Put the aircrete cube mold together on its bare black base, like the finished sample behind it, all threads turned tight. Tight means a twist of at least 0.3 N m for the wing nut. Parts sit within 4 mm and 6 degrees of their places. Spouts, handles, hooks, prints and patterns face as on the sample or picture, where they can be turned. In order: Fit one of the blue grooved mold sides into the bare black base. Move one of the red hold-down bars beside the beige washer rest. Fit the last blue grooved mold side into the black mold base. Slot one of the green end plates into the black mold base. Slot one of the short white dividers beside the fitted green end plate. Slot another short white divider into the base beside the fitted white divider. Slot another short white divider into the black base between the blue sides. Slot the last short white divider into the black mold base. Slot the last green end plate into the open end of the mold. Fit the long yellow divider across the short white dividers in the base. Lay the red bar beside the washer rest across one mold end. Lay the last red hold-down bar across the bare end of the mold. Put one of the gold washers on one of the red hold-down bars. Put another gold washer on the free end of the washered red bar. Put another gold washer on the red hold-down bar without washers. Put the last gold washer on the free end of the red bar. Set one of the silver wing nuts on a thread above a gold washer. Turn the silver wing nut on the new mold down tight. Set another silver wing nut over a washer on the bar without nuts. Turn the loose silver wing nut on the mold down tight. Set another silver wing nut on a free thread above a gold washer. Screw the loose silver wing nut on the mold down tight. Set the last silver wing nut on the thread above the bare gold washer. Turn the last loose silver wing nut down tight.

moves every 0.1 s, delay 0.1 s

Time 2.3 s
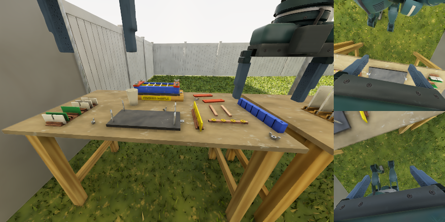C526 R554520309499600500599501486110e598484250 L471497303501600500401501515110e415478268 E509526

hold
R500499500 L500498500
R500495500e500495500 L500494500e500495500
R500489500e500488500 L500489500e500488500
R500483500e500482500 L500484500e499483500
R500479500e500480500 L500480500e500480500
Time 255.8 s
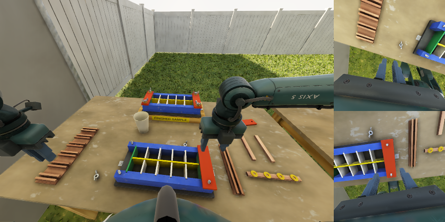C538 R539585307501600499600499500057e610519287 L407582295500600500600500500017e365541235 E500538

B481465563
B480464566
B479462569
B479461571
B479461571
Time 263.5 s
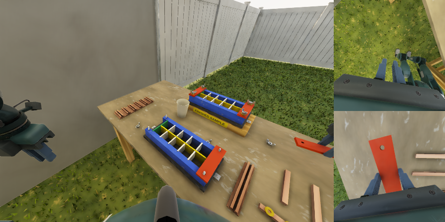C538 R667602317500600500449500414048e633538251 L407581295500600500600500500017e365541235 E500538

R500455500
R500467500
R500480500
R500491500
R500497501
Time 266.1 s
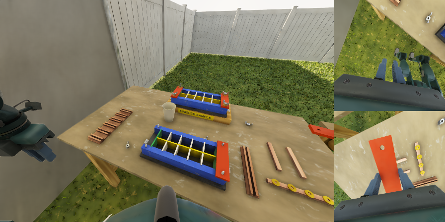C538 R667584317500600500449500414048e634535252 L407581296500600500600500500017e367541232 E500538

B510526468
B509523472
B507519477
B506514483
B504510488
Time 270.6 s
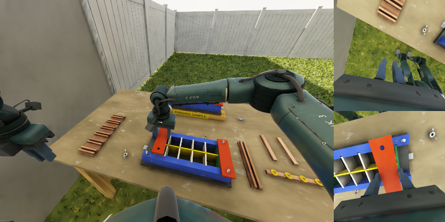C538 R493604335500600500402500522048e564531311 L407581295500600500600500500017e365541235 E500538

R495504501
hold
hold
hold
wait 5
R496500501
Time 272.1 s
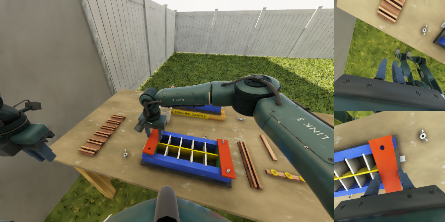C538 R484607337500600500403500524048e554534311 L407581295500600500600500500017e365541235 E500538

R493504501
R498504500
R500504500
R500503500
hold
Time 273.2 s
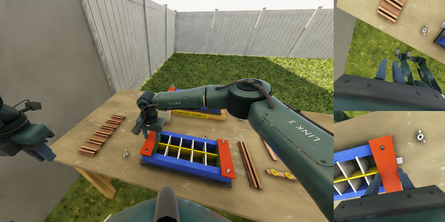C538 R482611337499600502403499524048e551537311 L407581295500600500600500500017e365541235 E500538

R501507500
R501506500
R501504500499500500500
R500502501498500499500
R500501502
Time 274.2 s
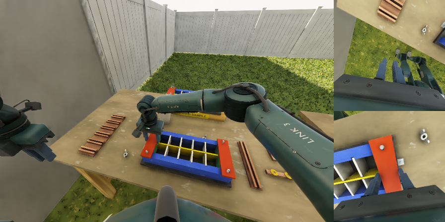C538 R482615337500600500403500524048e549539311 L407581296500600500600500500017e365541235 E500538

hold
hold
R499499499
R499494499
R501487499500500500482
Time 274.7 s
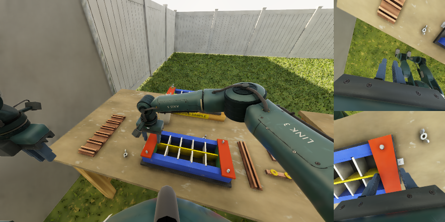C538 R481614337501600500403500524057e549539311 L407581295500600500600500500017e365541235 E500538

R510480498500498500500
R521476495500494500500
R536484491500489500500
R548494489500485500500
R553500488499483500500e552491493
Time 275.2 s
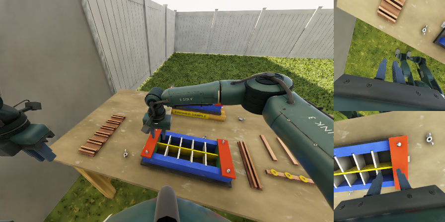C538 R493606335500600501401500512039e559533311 L407581296500600500600500500017e365541235 E500538

R553500487499482500500
R554500486499482500500
R553500487500483500500
R554500487500483500500
R553500487499483499500
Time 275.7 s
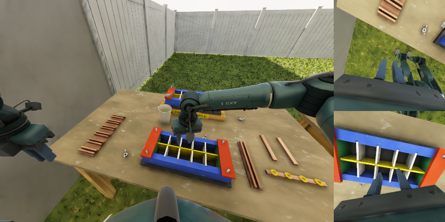C538 R522605328499600501402499480039e588530305 L407582295500600500600500500017e365541235 E500538

R553500487499483499500
R552500488500483500500
R552500488500483500500e541500463
R553500488500483499500e537501461
R552500488500482499500e535505458
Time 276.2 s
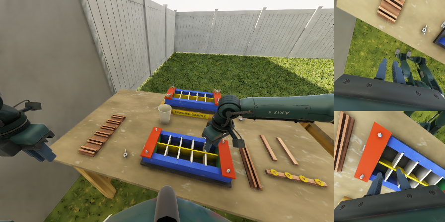C538 R551605321499600501413500450039e612530288 L407581295500600500600500500017e365541235 E500538

R552501488500482500500e532507455
R553502488499483500500e528507453
R552504488500483500500e523510453
R551507489500483499500e520512454
R552510489500483499500e514512459
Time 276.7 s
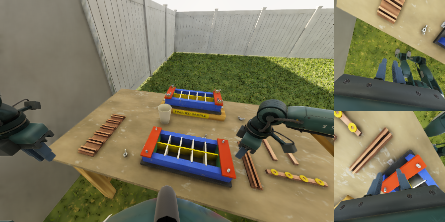C538 R579606315499600501434500425039e629534263 L407581295500600500600500500017e365541235 E500538

R551515489500483499500
R550519489500483500500
R548522490500484500500
R547523490500484499500
R544523491500485499500
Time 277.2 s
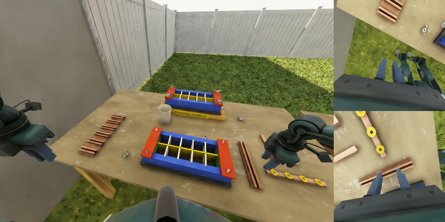C538 R607616308499600500459500409039e634541243 L407582295500600500600500500017e365541235 E500538

R538520492501487500500
R526517495501491500500
R514513497
R505507499500498499500
hold
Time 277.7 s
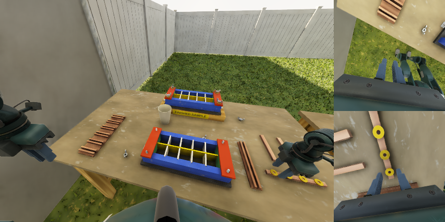C538 R622625305500600500475500403039e635543236 L407582295500600500600500500017e365541235 E500538

R499500500500500500500
hold
hold
R498503501
R495507501
R496510501
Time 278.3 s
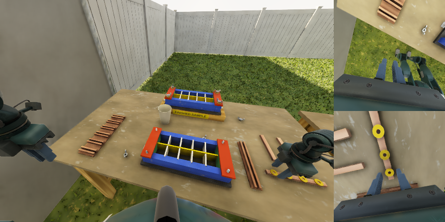C538 R621626305500600500475500403039e635543237 L407582296500600500600500500017e365541235 E500538

R498510501
R500506500
R500502500
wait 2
R500500500500500500461
hold
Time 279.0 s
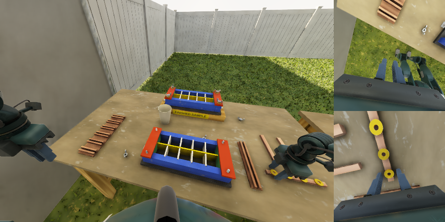C538 R620630305500600500475500403039e635543239 L407582295500600500600500500017e365541235 E500538

hold
hold
hold
hold
R500497500
R500491500
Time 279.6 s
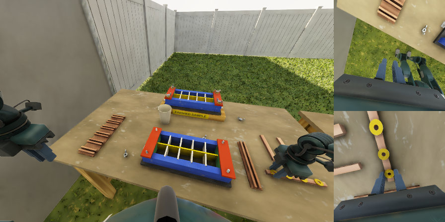C538 R620630305500600500475500403025e635543239 L407582295500600500600500500017e365541235 E500538

R495484503
R488478507
R478475512
R467475518
R461477522
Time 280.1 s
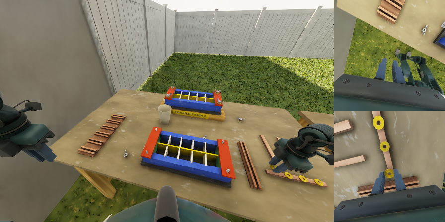C538 R615621308500600501475500403025e635542239 L407582296500600500600500500017e365541235 E500538

R459479522499500500500
R459481522e491489538
R459482523e488486540
R458484523
R458485523500500500500
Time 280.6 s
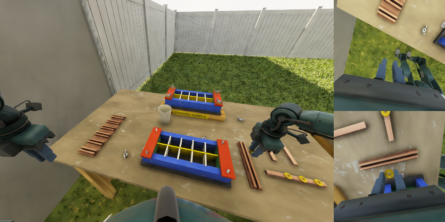C538 R593610321500600500475500403025e631537258 L407582295500600500600500500017e365541235 E500538

R460488522
R464493521
R473500515
R486507508
R496509502
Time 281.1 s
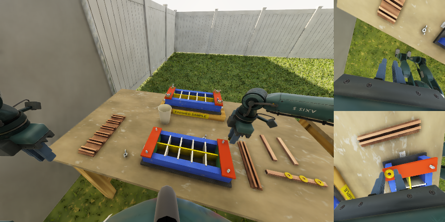C538 R573604331500600500475500403025e622533277 L407581295500600500600500500017e365541235 E500538

hold
hold
hold
R496502503
R492505505499500499500
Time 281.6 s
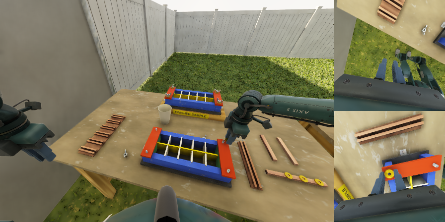C538 R572607332500600500475500403025e621533278 L407581296500600500600500500017e365541235 E500538

R491506505
R493506503
R497505501
R500504500
R501503500
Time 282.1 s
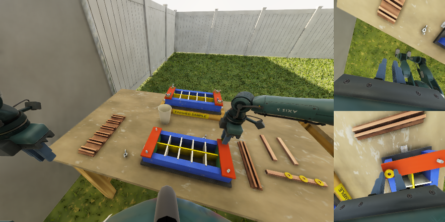C538 R568610334501600499475499403025e618534282 L407581295500600500600500500017e365541235 E500538

R501502499
R501502500
R501502500
hold
R500501500
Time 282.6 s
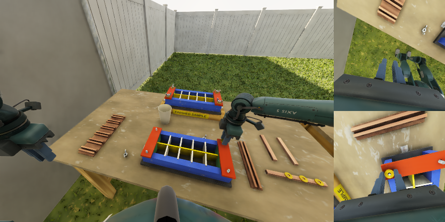C538 R569611334500600499475499403025e618535282 L407581296500600500600500500017e365541235 E500538

hold
hold
R500503500
R500505500
R500505500
R500504500
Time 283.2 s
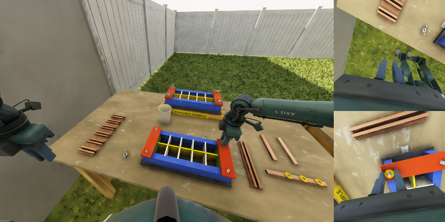C538 R568612334501600499475499403025e618535282 L407581295500600500600500500017e365541235 E500538

hold
hold
hold
R500502500500499500510
R500502500500499500509
hold
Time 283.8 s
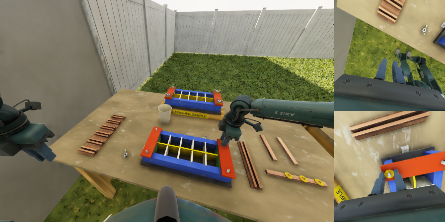C538 R569613334501600500476500403029e618535282 L407581296500600500600500500017e365541235 E500538

hold
R501498500
R501491500
R503482498500500500504e503490495
R509474495
R521480489
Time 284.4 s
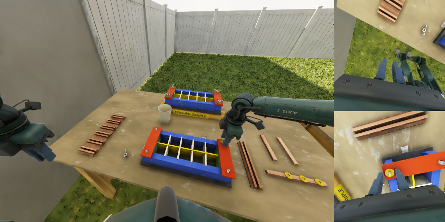C538 R569609334501600499476500403038e619534281 L407581295500600500600500500017e365541235 E500538

R537495483
R546508478
R548513477
R547514477500500501500
R547514477
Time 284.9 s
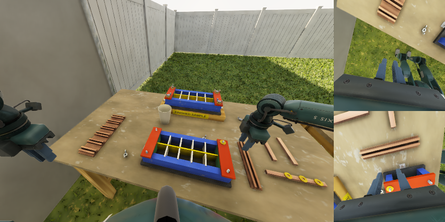C538 R588607325500600500476500403038e629536264 L407582295500600500600500500017e365541235 E500538

R548515477501500500500
R547516478
R547518478
R547519478
R545518479
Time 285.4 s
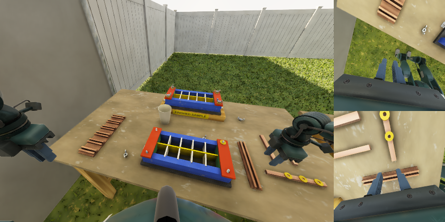C538 R614616312500600500476500403038e635541242 L407582296500600500600500500017e365541235 E500538

R542516481
R532515485
R519513491e499504493
R508509496
R503504499
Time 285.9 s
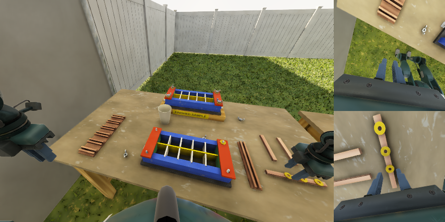C538 R633624303500600500476500403038e635543232 L407581295500600500600500500017e365541235 E500538

hold
hold
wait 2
R499500500
hold
R499500500
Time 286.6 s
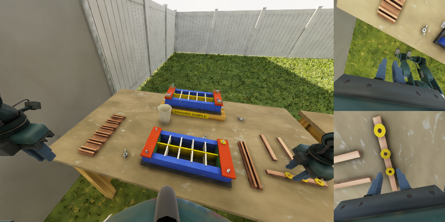C538 R634625302500600500476500403038e635543232 L407581296500600500600500500017e365541235 E500538

hold
hold
hold
R499505500
R498509500
R499511499
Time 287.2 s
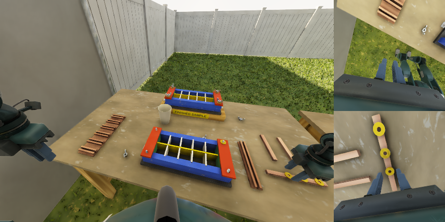C538 R633626302500600500476500403038e635543233 L407581296500600500600500500017e365541235 E500538

R500510499
hold
hold
hold
R500500501500501500462
hold
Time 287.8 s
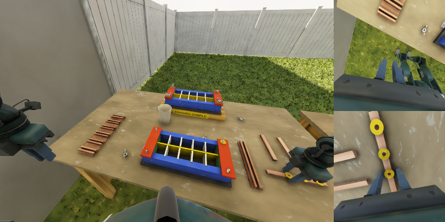C538 R633629302500600500476500403038e635543234 L407581295500600500600500500017e365541235 E500538

R500500500500500500500
hold
hold
hold
R500497500
R500492500
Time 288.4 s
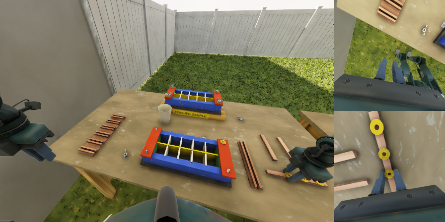C538 R633629302500600500475500403025e635543234 L407581295500600500600500500017e365541235 E500538

R494485500
R484479499
R471477498
R459480498
R453483497
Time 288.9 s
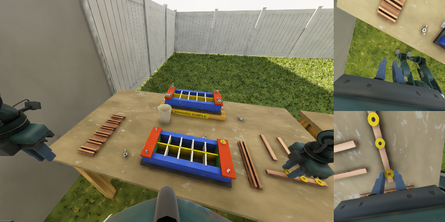C538 R624620302500600500475500403025e635543231 L407581296500600500600500500017e365541235 E500538

R451484497
R450484497
R450485497
R451486497
R451486497e498494529
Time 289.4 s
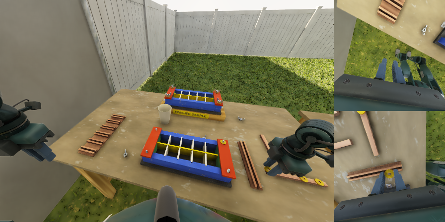C538 R598611301501600500475501403025e635542236 L407581295500600500600500500017e365541235 E500538

R451487498e496490534 Le500498499
R451487498e493488538
R453489497e490489541
R457493497e488489540
R469499498499500501500
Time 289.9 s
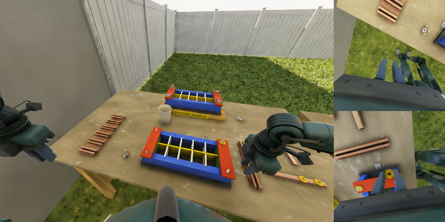C538 R571605300501600501475501403025e632538255 L407582295500600500600500500017e365541235 E500538

R483506499
R494508500
R499505500
hold
hold
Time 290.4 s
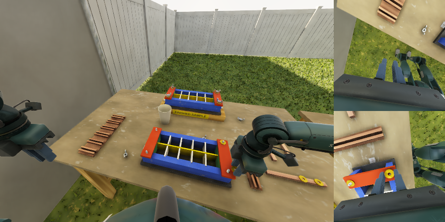C538 R564607299500600500475500403025e629536264 L407582296500600500600500500017e365541235 E500538

hold
hold
hold
R501499500
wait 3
R497502501
R494503502500500499500
R491504503
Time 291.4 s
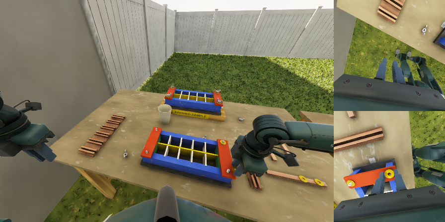C538 R564607299500600500475500403025e629536264 L407582296500600500600500500017e365541235 E500538

R490504503
R492505502
R496504501
R499504500
R501503500
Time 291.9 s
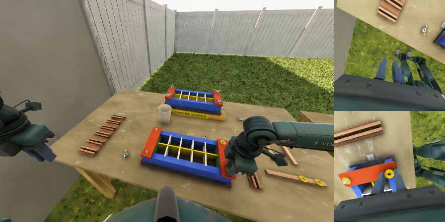C538 R560610301501600500475500403025e626536270 L407582295500600500600500500017e365541235 E500538

R501503500
R502503500
R501502500
R501502500
hold
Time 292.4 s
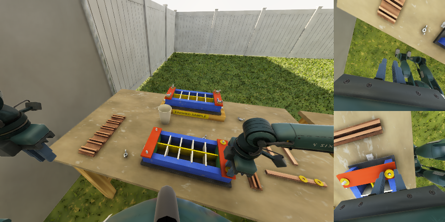C538 R560611301500600500475500403025e626536270 L407582296500600500600500500017e365541235 E500538

hold
hold
R501503500
R501506500
R501506500
R501504500
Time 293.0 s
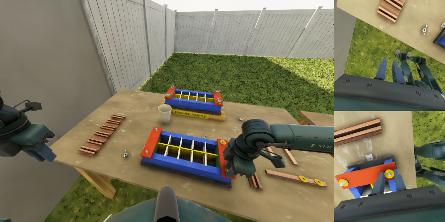C538 R560612301500600500475500403025e626537270 L407582296500600500600500500017e365541235 E500538

hold
hold
R500502500500500499510
R500502500500500499509
R500502499499500500500
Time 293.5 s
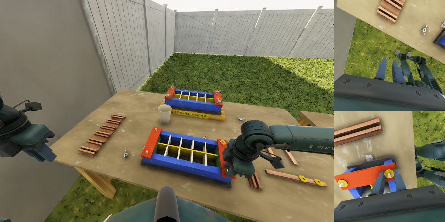C538 R560613301501600501475501403029e626537271 L407582296500600500600500500017e365541235 E500538

hold
R500501498
R500495498
R501488498500500500505
R509480500
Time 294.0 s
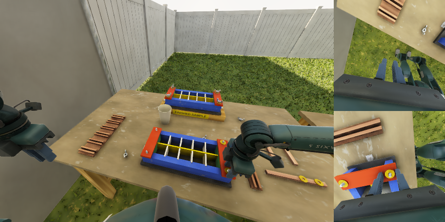C538 R560612301501600500475500403034e626537271 L407582295500600500600500500017e365541235 E500538

R519479500
R535488500
R548501499
R554508499500500501500
R554510500
